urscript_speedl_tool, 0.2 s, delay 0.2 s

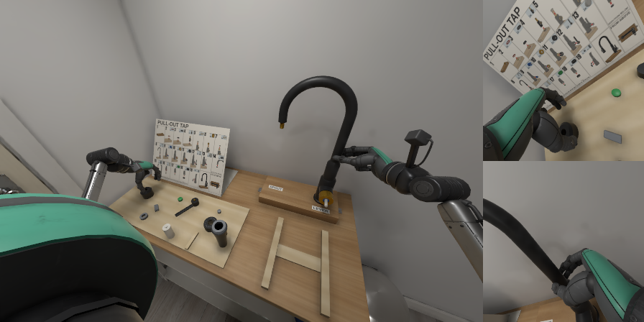R 294 306 418, -68 40 61, 66 -1 75, 19, tips 23 31 123, 23 66 125, 6 64 125, -10 43 56, -22 42 51. L -415 462 501, -10 99 -2, -31 -5 -95, 64, tips 15 -7 124, 23 -86 126, 6 -86 125, -10 -40 67, -21 -39 59. Base. Head 32 31. Camera 1340, -3 59 81, 100 5 0

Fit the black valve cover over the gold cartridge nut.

speedl(in_tool([0.000, 0.000, 0.000, 0.00, 0.00, 0.00]), a=5) # right
rq_move(244) # right
set_thumb([0.000, 0.000, 0.000]) # right
set_index([0.000, 0.000, 0.000]) # right
set_middle([0.000, 0.000, 0.000]) # right
set_ring([0.000, 0.000, 0.000]) # right
set_little([0.000, 0.000, 0.000]) # right
speedl(in_tool([-0.045, 0.003, 0.062, 0.03, 0.11, -0.18]), a=5) # left
rq_move(85) # left
set_thumb([0.000, 0.000, 0.000]) # left
set_index([0.000, 0.000, 0.000]) # left
set_middle([0.000, 0.000, 0.000]) # left
set_ring([0.000, 0.000, 0.000]) # left
set_little([0.000, 0.000, 0.000]) # left
set_base([0.000, 0.000, 0.00])
set_head([0.00, 0.00])
